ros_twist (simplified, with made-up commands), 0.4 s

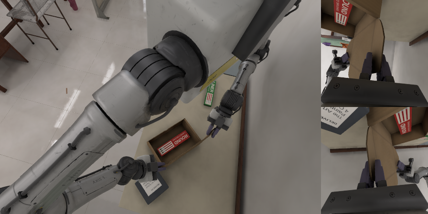R 156 -291 184, 41 64 -65, -84 54 0, 7. L 200 -17 185, 24 -73 -64, 95 31 0, 14. Base. Camera 176 -351 923, -28 30 -91, 66 75 4

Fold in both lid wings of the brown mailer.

right_twist: {linear: {x: -0.001, y: -0.001, z: 0.001}, angular: {x: 0.00, y: 0.00, z: 0.00}}
right_gripper: {position: 0.008}
left_twist: {linear: {x: 0.001, y: -0.002, z: 0.000}, angular: {x: 0.00, y: 0.00, z: -0.01}}
left_gripper: {position: 0.005}
cmd_vel: {linear: {x: 0.000, y: 0.000}, angular: {z: 0.000}}
